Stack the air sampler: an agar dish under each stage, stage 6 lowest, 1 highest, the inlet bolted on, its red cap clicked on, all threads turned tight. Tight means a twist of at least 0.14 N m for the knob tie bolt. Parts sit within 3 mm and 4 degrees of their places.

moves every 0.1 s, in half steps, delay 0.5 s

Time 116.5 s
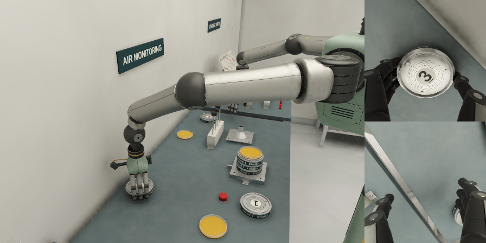C526 R586650616500600500430500428124t500428645i523570647m500570647r477570647e638549569 L458664449500600500477500597101t500561646i523446647m500442647r477446647e508553407

L598458522500500497500
Re491506495 L598460522e503480487
L598460522e502480494
L600460522e501482496
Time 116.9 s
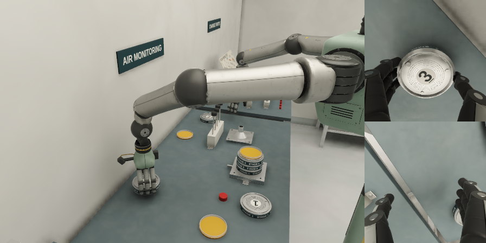C526 R586650616500600500430500428124t500428645i523570647m500570647r477570647e638549569 L468657452499600500477500597101t500562645i523447647m500443647r477446647e508547398

L602460521
L600464519
L599466521
L599468524
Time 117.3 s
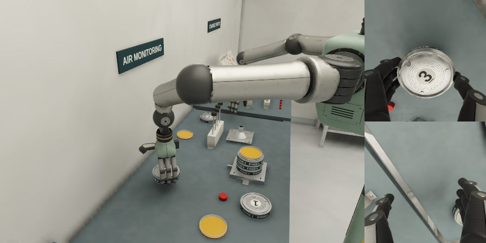C526 R586650616500600500430500428124t500428645i523570647m500570647r477570647e638549569 L489649456499600500478500597101t500562645i523447647m500443647r477446647e509543392

L602468526500500497500
L604472527e497482557
L600478532e499466571
L602482536e502468584
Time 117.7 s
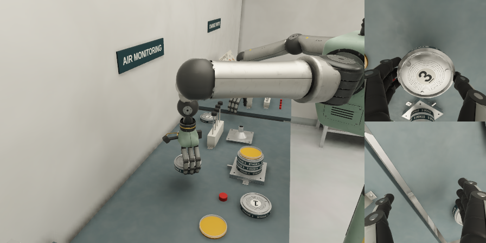C526 R586650616500600500430500428124t500428645i523570647m500570647r477570647e638549569 L510641460499600500478500597101t500562645i523447647m500443647r477446647e509541392

L601488538e507482593
L601494538
L600496535
L601496528
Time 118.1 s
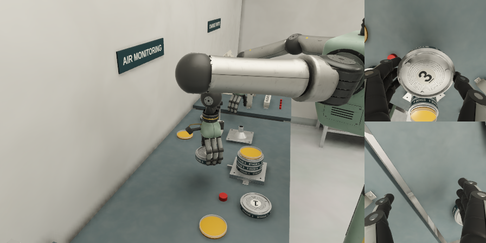C526 R586650616500600500430500428124t500428645i523570647m500570647r477570647e638549569 L529636465500600500478500597101t500562645i523447647m500443647r477446647e508538399

L593496519e526492588
L582496513e533474580
L562496506e531476561
L542496503
